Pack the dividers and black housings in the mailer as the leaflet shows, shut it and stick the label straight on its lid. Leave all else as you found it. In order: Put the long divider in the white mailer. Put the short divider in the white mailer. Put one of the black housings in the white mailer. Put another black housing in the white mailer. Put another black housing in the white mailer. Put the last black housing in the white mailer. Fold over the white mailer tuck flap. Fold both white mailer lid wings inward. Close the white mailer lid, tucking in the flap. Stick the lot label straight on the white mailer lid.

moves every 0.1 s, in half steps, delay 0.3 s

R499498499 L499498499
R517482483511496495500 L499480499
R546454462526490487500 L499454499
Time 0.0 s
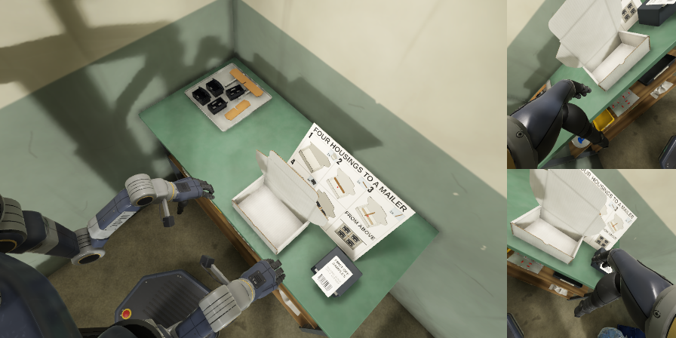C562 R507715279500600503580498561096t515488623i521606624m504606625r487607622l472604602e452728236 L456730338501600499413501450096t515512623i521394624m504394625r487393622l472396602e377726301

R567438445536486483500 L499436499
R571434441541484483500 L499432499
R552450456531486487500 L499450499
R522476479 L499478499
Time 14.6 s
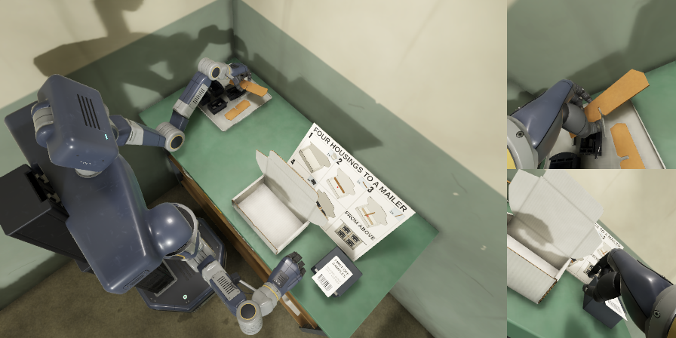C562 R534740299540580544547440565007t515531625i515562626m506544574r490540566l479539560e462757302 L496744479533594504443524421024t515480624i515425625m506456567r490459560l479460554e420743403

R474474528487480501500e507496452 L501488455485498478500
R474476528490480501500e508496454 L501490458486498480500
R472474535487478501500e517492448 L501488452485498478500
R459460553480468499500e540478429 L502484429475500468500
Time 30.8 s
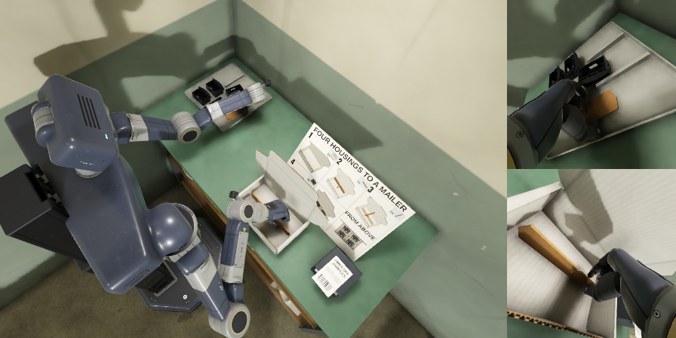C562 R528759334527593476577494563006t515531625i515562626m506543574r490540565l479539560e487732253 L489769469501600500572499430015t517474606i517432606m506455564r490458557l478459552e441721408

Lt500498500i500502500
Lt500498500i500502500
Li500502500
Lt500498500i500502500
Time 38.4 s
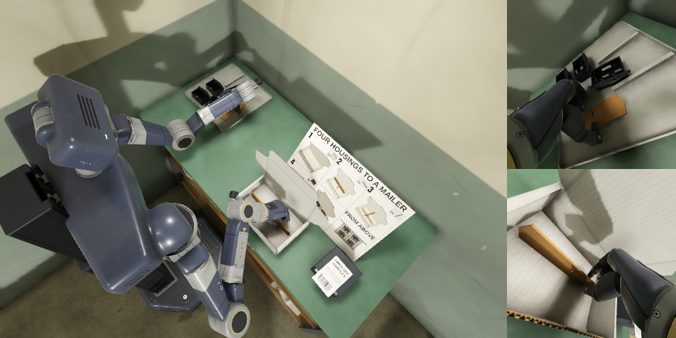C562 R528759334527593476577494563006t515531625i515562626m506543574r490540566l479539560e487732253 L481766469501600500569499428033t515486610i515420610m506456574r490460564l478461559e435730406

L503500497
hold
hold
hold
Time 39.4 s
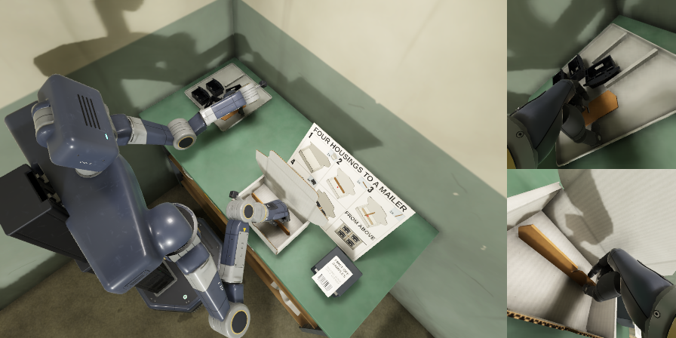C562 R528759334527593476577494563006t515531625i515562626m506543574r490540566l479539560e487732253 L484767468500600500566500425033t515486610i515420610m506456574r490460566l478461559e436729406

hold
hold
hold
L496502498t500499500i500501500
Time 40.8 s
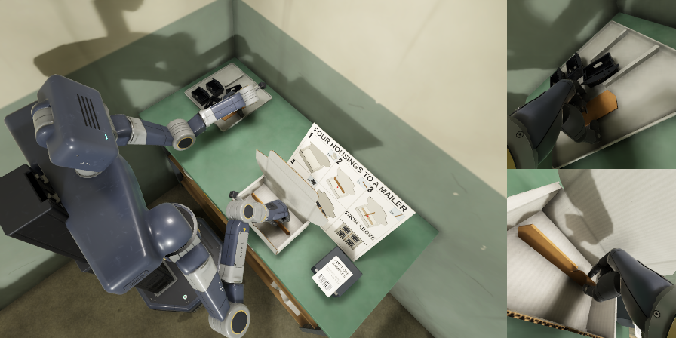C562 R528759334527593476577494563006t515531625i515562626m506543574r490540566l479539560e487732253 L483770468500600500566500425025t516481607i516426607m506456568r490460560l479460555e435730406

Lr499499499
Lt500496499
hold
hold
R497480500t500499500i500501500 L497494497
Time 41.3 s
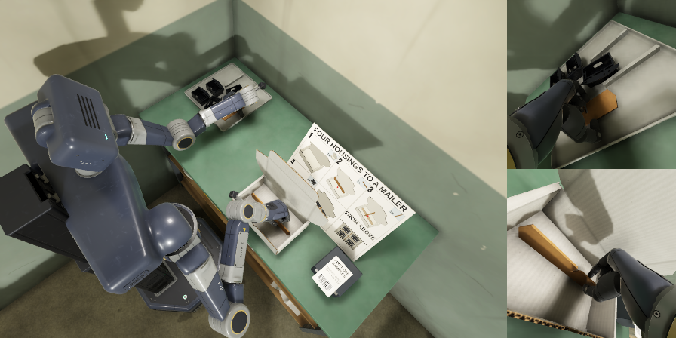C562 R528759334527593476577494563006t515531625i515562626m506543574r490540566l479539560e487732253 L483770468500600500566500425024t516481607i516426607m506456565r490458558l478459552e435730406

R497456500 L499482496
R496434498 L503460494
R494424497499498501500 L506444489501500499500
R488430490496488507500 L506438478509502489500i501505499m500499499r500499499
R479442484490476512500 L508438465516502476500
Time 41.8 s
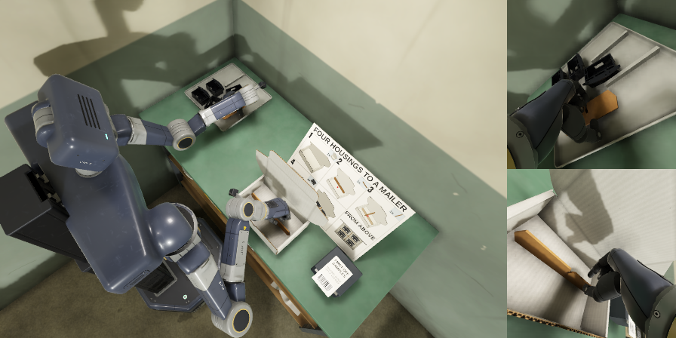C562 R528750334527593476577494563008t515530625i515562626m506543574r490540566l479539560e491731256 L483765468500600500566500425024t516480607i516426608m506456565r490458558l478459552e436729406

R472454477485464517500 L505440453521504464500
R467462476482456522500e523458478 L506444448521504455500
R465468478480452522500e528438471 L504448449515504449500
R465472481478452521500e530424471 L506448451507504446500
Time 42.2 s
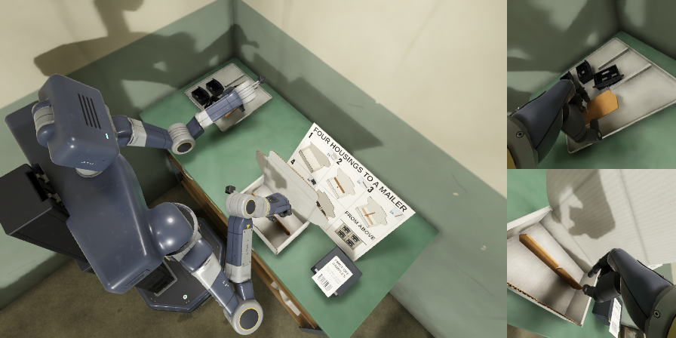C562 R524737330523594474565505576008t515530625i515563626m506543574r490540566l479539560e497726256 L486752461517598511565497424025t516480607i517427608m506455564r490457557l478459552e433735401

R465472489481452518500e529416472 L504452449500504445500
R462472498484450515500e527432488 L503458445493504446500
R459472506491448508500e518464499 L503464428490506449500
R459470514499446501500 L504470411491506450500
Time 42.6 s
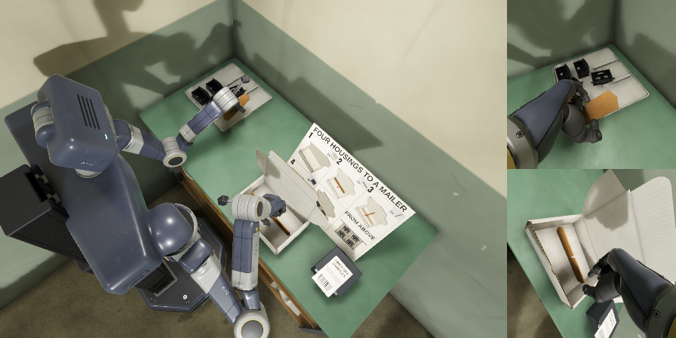C562 R517731326521592467531525592008t515530625i515563626m506543574r490540566l479539560e504710250 L489740449554582516557478421024t516480607i517427608m506455564r490457557l478459552e425744393

R458470523503446500500 L504478400489506450500
R460470530503446500500 L503484395484508451500
R460470533503444500500 L501488394479510454500
R461470534504444502500 L501488394473512457500
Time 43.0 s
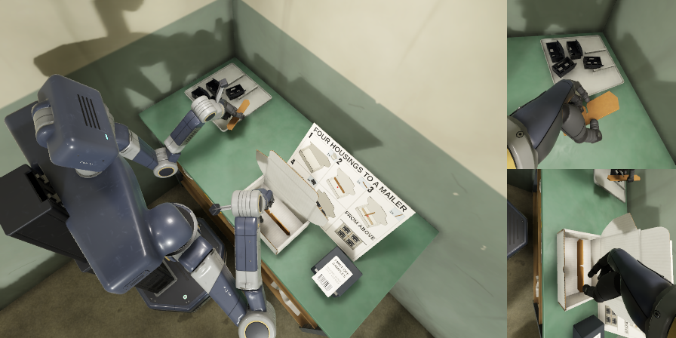C562 R508724329530592475491529595008t515530625i515563626m506543574r490540566l479539560e508705251 L492732430582556508540452422024t516480607i517427608m506455564r490457557l478459552e415751384

R461470534504446502500e530486535 L504488397467514460500
R461470532504446502500 L504488400463514461500
R461470532504444502500 L504488402458516465500
R462472533503444503500 L504488402456518471500
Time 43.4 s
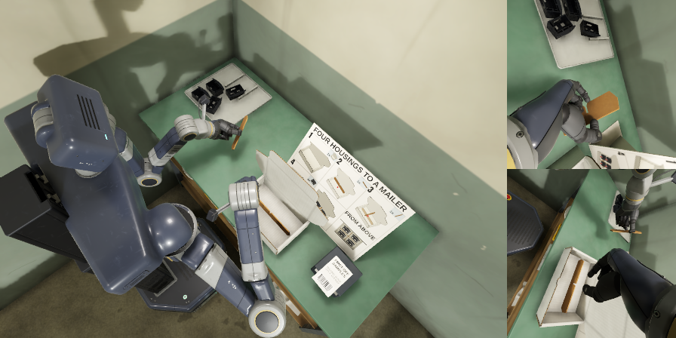C562 R500717337537592493452526584008t515530625i515563626m506543574r490540566l479539560e515702259 L494728406596526492514428432024t516480607i517427608m506455564r490457557l478459552e400755378

R464472534501446501500 L505488407454518478500
R465470533501446501500 L505490410452520482500
R470474526503456503500e521482546 L505488410451520486500
R477482519503468503500e512476524 L505488415451520492500
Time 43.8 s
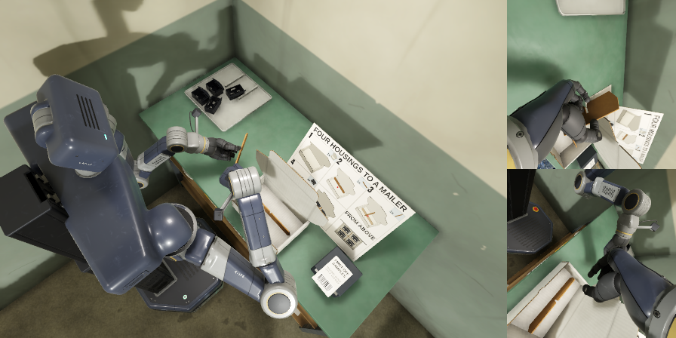C562 R492711345536593511421524556008t515530625i515563626m506543574r490540566l479539560e522699271 L495725384597498477489409460024t516480607i517427608m506455564r490457557l478459552e390757377

R487490510501482501500e505480511 L505490429459520495500
Re501494501 L503492448470516498500
R497500500 L499496473484508501500
hold
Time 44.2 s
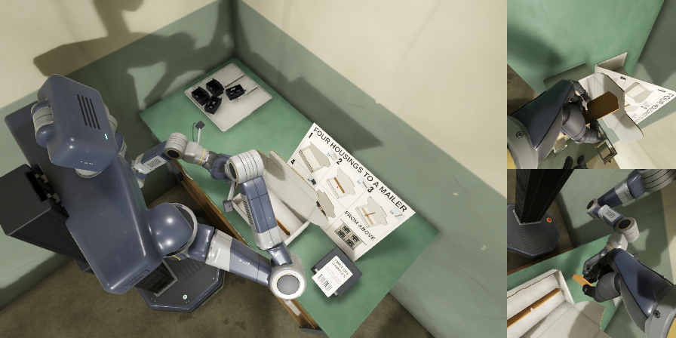C562 R487707350530593521409522534008t515530625i515563626m506543574r490540566l479539560e525695278 L497722365592481467478402496024t516480607i517427608m506455564r490457557l478459552e387757377

L497500500
hold
R497500500
R496508501499506499500
R494518503499512499500
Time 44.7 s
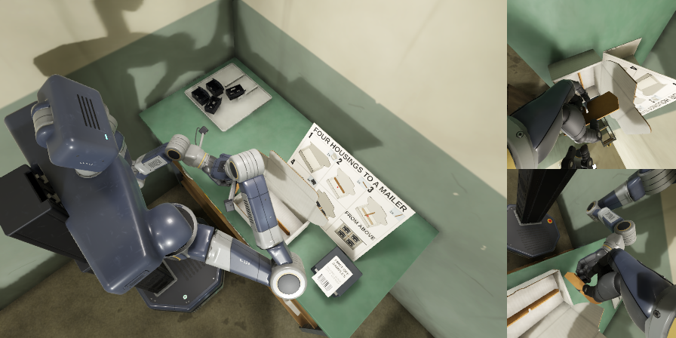C562 R487707350530593521409522534008t515530625i515563626m506543574r490540566l479539560e525695278 L497721361591479465479402504024t516480607i517427608m506455564r490457557l478459552e388757377

R494526503499514499500
R496530501499514499500
R500528500499510499500
R501526499
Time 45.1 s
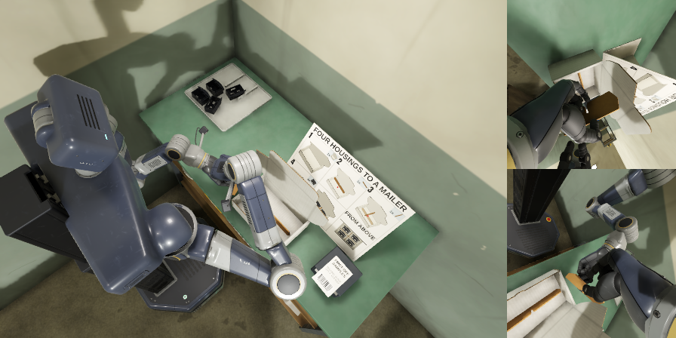C562 R487711350532593517412523541008t515530625i515563626m506543574r490540566l479539560e525696277 L497721361591479465479402504024t516480607i517427608m506455564r490457557l478459552e388757377

R501520499
R500514500
R499508499
hold
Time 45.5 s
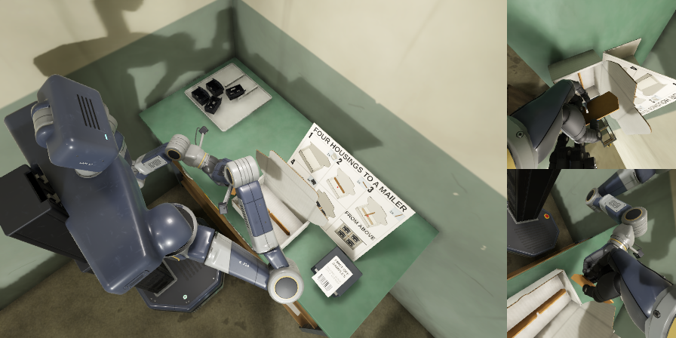C562 R488717350533593515414523544008t515530625i515563626m506543574r490540566l479539560e523700275 L497721361591479465479402504024t516480607i517427608m506455564r490457557l478459552e388757377

R497498500
hold
Rt500506500i500494500
Ri501493500
Rt500506500i501493500
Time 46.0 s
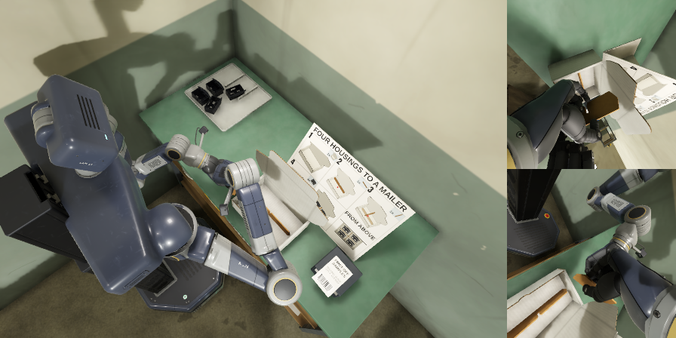C562 R488718350533593516414523544008t515530625i515563626m506543574r490540566l479539560e523701274 L497721361591479465479402504024t516480607i517427608m506455564r490457557l478459552e388757377

Rt500506499i501493499 Li500505497m500500499r500500499l500499499
Rt500506499
Rt500502500
Rt500505498i501494498m500500499l500500499
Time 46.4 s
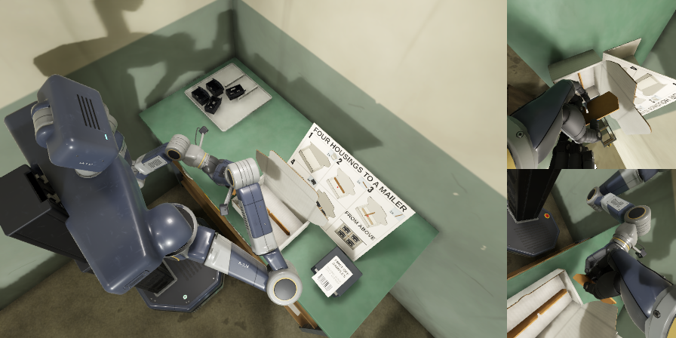C562 R488718350533593516414523544000t515537625i516555626m506543574r490540566l479539560e523701274 L497721361591479465479402504025t516480607i517427608m506455564r490457557l478459552e388757377

Rt501508497i502491497m500500497r500500497l501500497
hold
Rt501508497i501491497m500500497r500500497l501501497 Lt500497499i501504499
Rm500500497r500500497l501500497 Lt500499500i500501500
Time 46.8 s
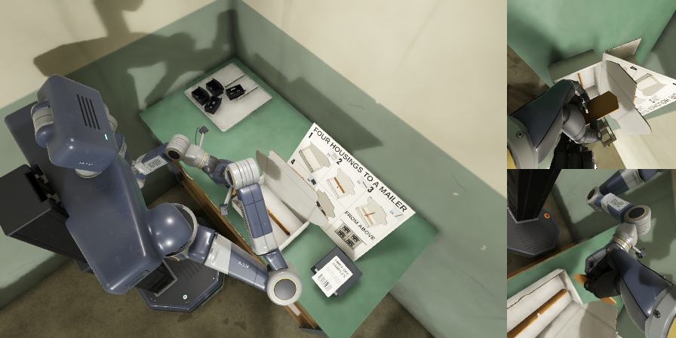C562 R488718350533593516414523544000t515538624i517553626m506543573r490540565l479539559e523701274 L497721361591479465479402504025t516481607i517427607m506455563r490458557l478458551e388757377

Rm500500497l500500498 Lt500501500i500499500
Rm500500497r500500497l500500498 Lt500502500i500498500
Lt499504500i499496500
Rm500500497r500501498l500501498 Lt499506504i499494504m500501505r500500502l501502502
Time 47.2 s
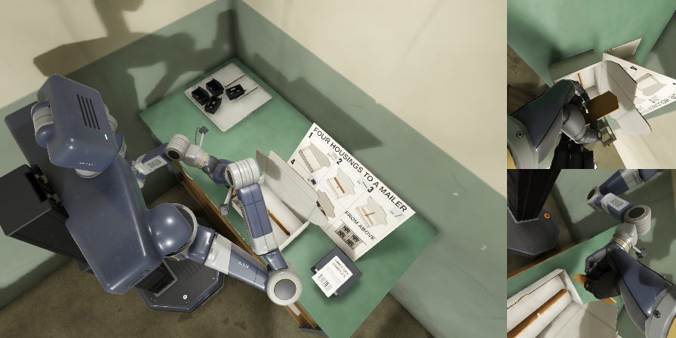C562 R488718350533593516414523544000t515538624i516552626m506543569r490540561l479539555e523701274 L497721361591479465479402504025t516481607i517426607m506455563r490458557l478458551e388757377

Li499495504m500502507r500502507l500501503
Lt500503502m500501507r500502506l501502506
Rt501508498m500501498r500501499l500501499 Lm500500505r500500504
Lm500500504r500500502l500500503
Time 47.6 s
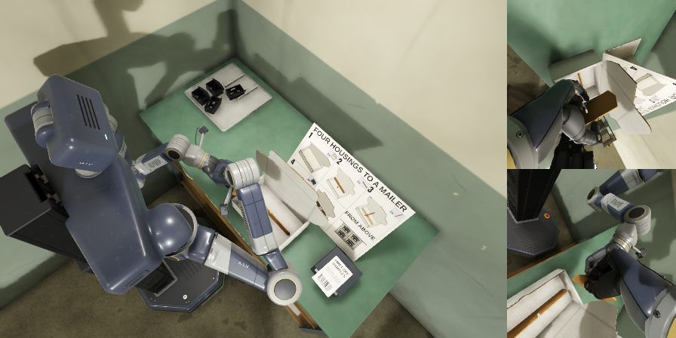C562 R488718350533593516414523544000t515538624i516553626m507544565r490540558l479540553e523701274 L497721361591479465479402504033t515487610i515420610m506456568r490459559l478460553e388757377

L496498501r500500502l500500502
Rr499501499 L487500504
L476504509501500499500r500500502
L460506527507504499500
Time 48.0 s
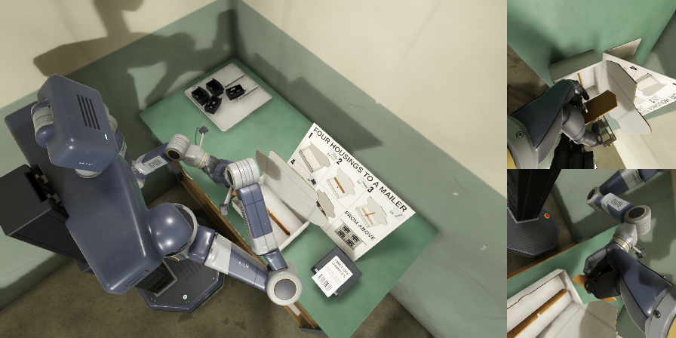C562 R488718350533593516414523544000t515538624i516553626m507545564r490541557l478541552e523701274 L497721361591479465479402504034t515488610i515419611m506457574r490459564l478460558e388757377

L453504550517508498500l500500501
L473492573531514495500
R504502493500502500500 L501482588545520493500
R534518463504512504500e459538434 L517476594553524491500
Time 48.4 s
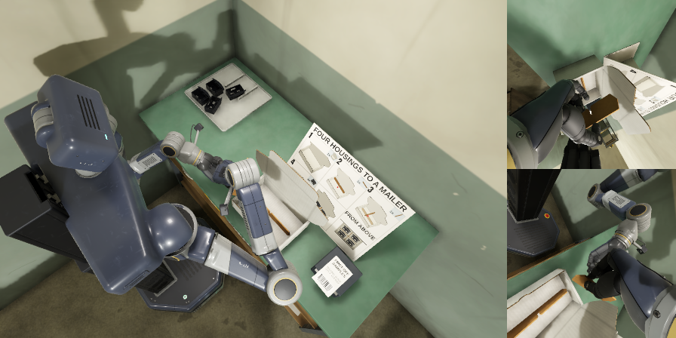C562 R488718350533593516414523544000t515538624i516553626m507545563r490542557l478541552e523701274 L489722368590480461478402498034t515488610i515419611m506457574r490459566l478461559e381757377

R561534431507522510500e417572392 L519474595554526490500
R573540417510528513500e390584395 L516472592553526491500
R574544424511530514500e389578424 L516470592554526493500
R569556462509534519500e413570467 L516472595554528493500
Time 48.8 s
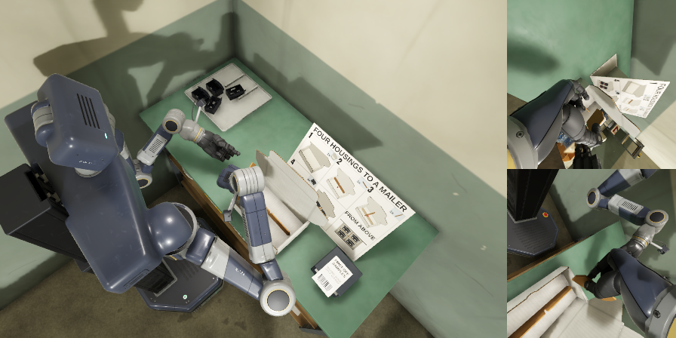C562 R495722342531594515417519553000t515538624i516553626m507545563r490542557l478541552e513710261 L491718387581493441469411468034t515488610i515419611m506457574r490459566l478461560e398756379

R562564502509536521500e443558499 L517474597552530494500
R536560512505522514500 L520472597550530494500
R511548506 L519472592550530494500
R499526501 L516470590551530493500
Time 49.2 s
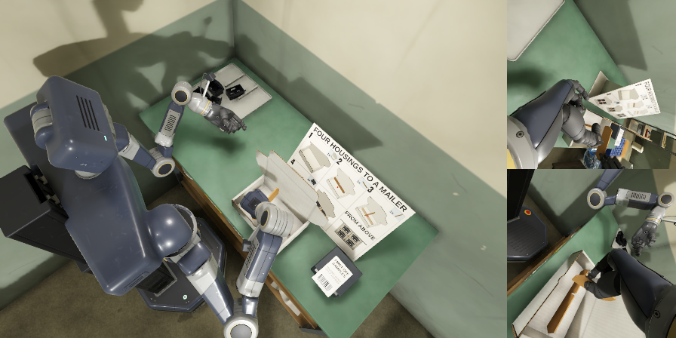C562 R511734333521596517432502573000t515538624i516553626m507545563r490542557l478541552e493726252 L495713408566517427455431444034t515488610i515419611m506457574r490459566l478461560e417748393

L515470588550532494500
L516472590551532496500
L517472591550532494500
L519472590548534496500
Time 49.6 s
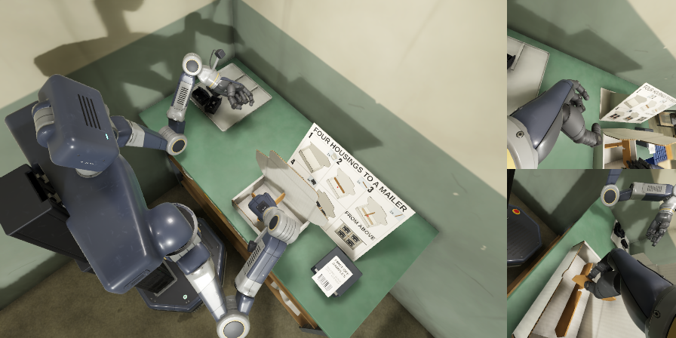C562 R512741334519597517434500575000t515538624i516553626m507545563r490542557l478541552e489730253 L498708428548543424437456436034t515488610i515419611m506457574r490459566l478461560e427735410

L517472588547536497500
L515476585547536497500
L509482579547536497500
L490496568548534496500
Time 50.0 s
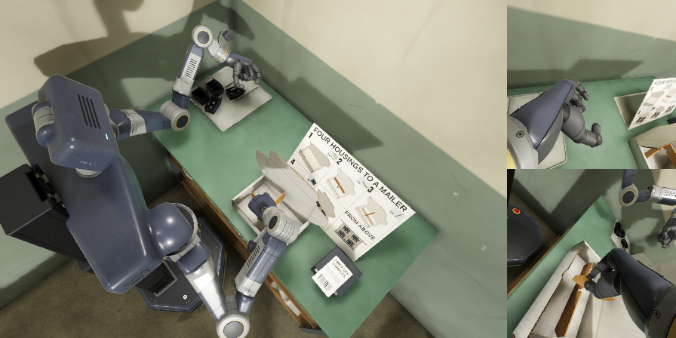C562 R512741334520597517434500575000t515538624i516553626m507545563r490542557l478541552e489730253 L502703449530568433419481444034t515488610i515419611m506457574r490459566l478461560e429718426

L467514553550534497500
L444534540548534498500
L426546529548534498500
L417554523548534501500
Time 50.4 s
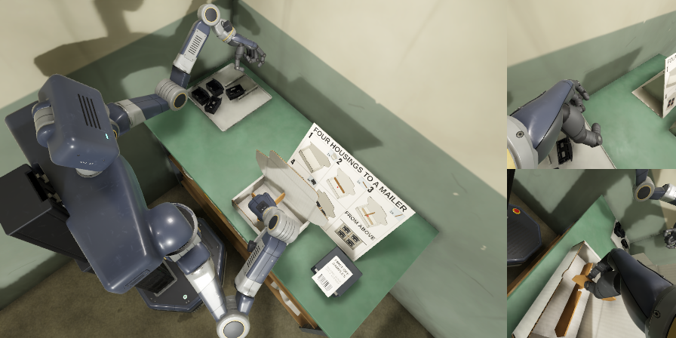C562 R512741334520597517434500575000t515538624i516553626m507545563r490542557l478541552e489730253 L499703465515589456406499465034t515488610i515419611m506457574r490459566l478461560e427706435

L417556523547536505500
Rt502508497r500501500 L417556523545538507500
L416556522545538507500
L415556523544540508500
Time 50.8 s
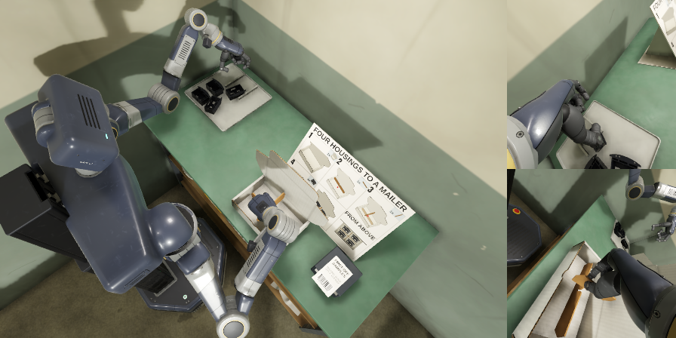C562 R512741334520597517434500575000t515538624i516553626m507545563r490542557l478541552e489730253 L482715473506599488400505492034t515488610i515419611m506457574r490459566l478461560e416717436

L413558525542540512500
L413560525541540514500
L414560526539542512500
L413558527538544514500
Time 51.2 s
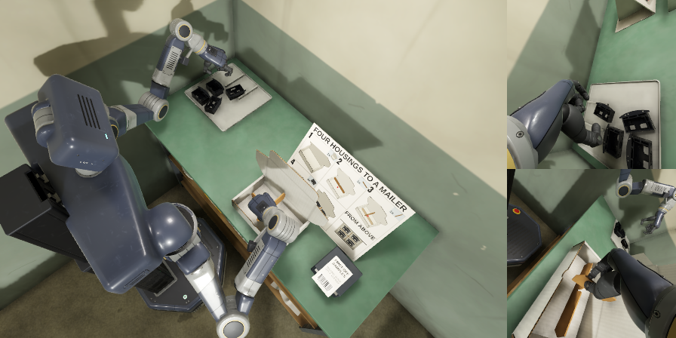C562 R512741334520597517434500575000t515538624i516553626m507545563r490543557l478541552e489730253 L463728480501598521403496523034t515488610i515419611m506457574r490459566l478461560e403727434

L414558526536542515500
L429548521529536514500
L447534514521528510500
R499500499 L472518508511514506500
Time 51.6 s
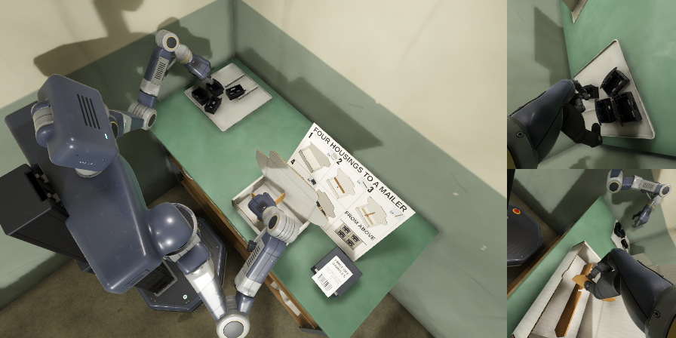C562 R512741334520597517434500575000t515538624i516553626m507545563r490543557l478541552e489730253 L444741487503588548416476548034t515488610i515419611m506457574r490459566l478461560e390736429

L491506503503504503500
hold
hold
hold
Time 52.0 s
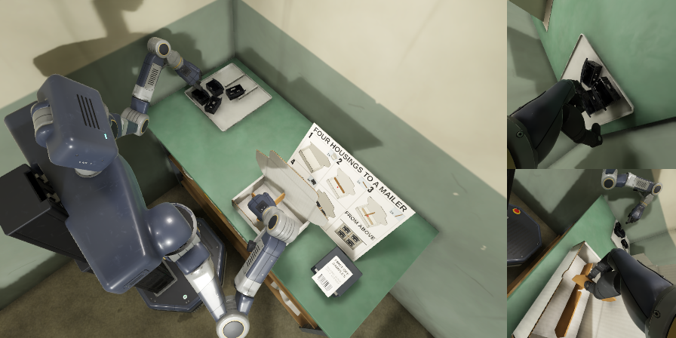C562 R512741334520597517434501575000t515538624i516553626m507545563r490543557l478541552e489730253 L437746489505583556424467556034t515488610i515419611m506457574r490459566l478461560e386739427

hold
Lt500500501i499499502
Lt501504507i499493508
Lt502512512i499485512
Lt501519511i501480509
Lt500518506i501486504
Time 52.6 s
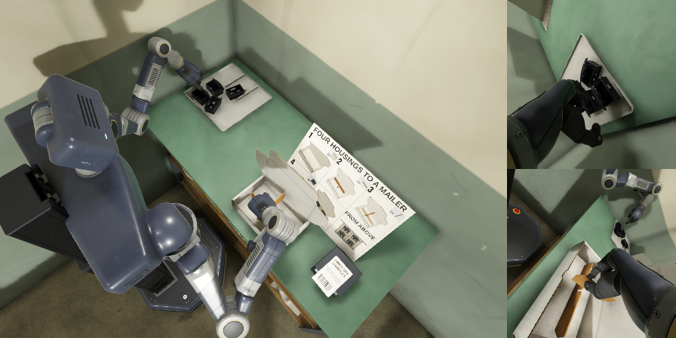C562 R512741334520597517434501575000t515538624i516553626m507545563r490543557l478541552e489730253 L437746489505583556424467556037t515489613i514416615m506457574r490459566l478461560e386738427

Lt501512501i501492500
Lt499505499
hold
hold
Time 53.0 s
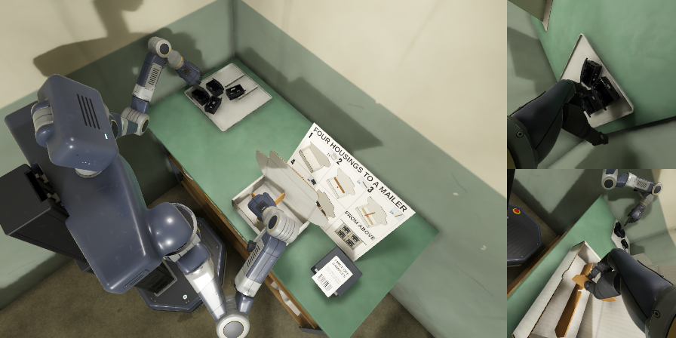C562 R512741334520597517434501575000t515538624i516553626m507545563r490543557l478541552e489730253 L437746489505583556424467556069t517510624i515395624m506457574r490459566l478461560e386738427

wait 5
R499500499500502500500 Lt500498501i500503501
R500512500504506504500 Lt500485502i500515502
R500524500511508509500 Lt500483502i500517502
R500530500511506509500 Li500513500
